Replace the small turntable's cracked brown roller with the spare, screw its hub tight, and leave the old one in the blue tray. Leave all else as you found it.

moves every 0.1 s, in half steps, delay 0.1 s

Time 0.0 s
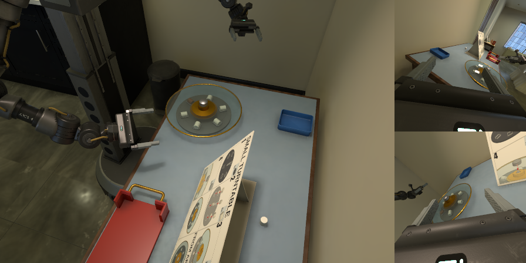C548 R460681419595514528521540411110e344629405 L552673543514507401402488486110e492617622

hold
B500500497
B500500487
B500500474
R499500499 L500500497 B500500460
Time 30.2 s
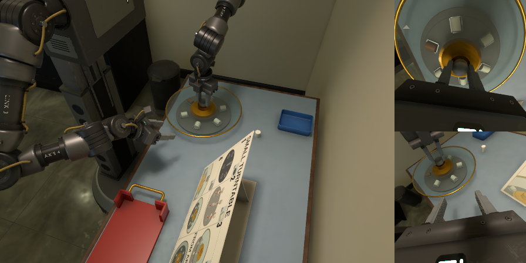C548 R469689422564560549561500421068e371648355 L501702471500600500585500447034e530607517

L500498500500382500500e499496496
L500500500500388500500
L500500500500400500500e500504503
L500500500500428500500
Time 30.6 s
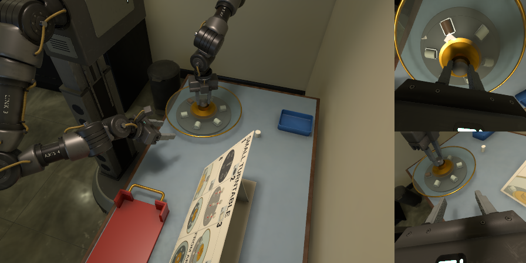C548 R469689422564560549561500421068e371648355 L501702471500600500597500523034e530607517

L500500500500458500510
L500500500500482500509
hold
hold
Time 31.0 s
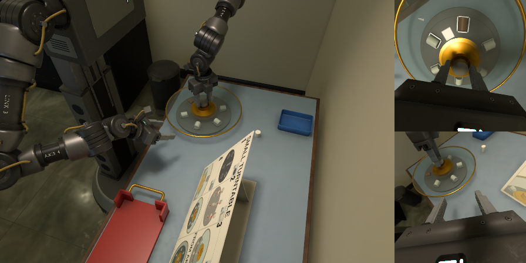C548 R469689422564560549561500421068e371648355 L501702471500600500583500555044e530609518

L500498500500508500500
L500500500500546500500
L500500500500588500500
L500500500500612500500e503478489
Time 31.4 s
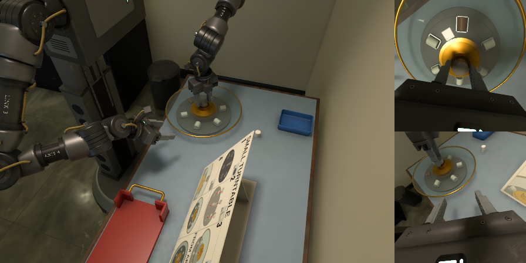C548 R469689422564560549561500421068e371648355 L501702471500600500589500546043e530608518

L500498500500618500500
L499500501500620500500
L499500501500620500500
L500500500500618500500e501472484
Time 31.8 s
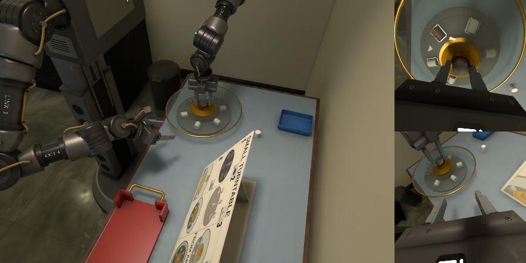C548 R469689422564560549561500421068e371648355 L501702471500600500596500471043e530604515

L500498500499620499500
L500498500499620499500
L500500500500620500500
L500500500500620500500e498476484
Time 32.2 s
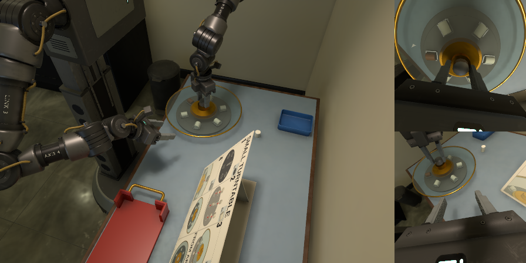C548 R469689422564560549561500421068e371648355 L501702471500600500537500407043e530599512

L500500500500620500500
L500498500500620500500
L500500500500620500500
L500500500500618500500e501492499
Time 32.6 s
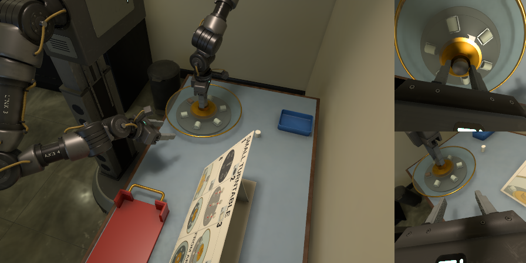C548 R469689422564560549561500421068e371648355 L501702471500600500467500406043e530596510

L500500500500618500500
L500500500500620500500e501504504
L500500500500620500500
L500500503500618500500
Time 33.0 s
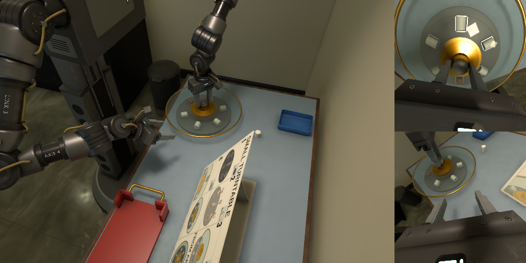C548 R469689422564560549561500421068e371648355 L501702471500600500405500468043e530595509

L500500500500620500500e501504504
L500500500500618500500
L500500500500618500500
L501500501500620500500e500500500
